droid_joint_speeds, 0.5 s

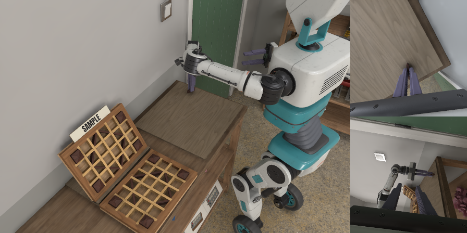R joints -5 47 -12 123 -61 35 -162, 420 -86 195, 42 91 0, 0 0 -100, 45. L joints 94 24 -112 70 -79 71 129, 561 163 35, 0 0 -100, 100 -8 0, 8. Torso joints 329. Base. Camera -425 1073 1070, 57 -46 -68, -63 -78 0

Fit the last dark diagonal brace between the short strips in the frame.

[0.00, 0.00, 0.00, 0.00, 0.00, 0.00, 0.00, 0.65, 0.24, 0.43, 0.01, 0.50, -0.01, 0.13, 0.00, 1.00, 0.000, 0.000, 0.000, 0.000]
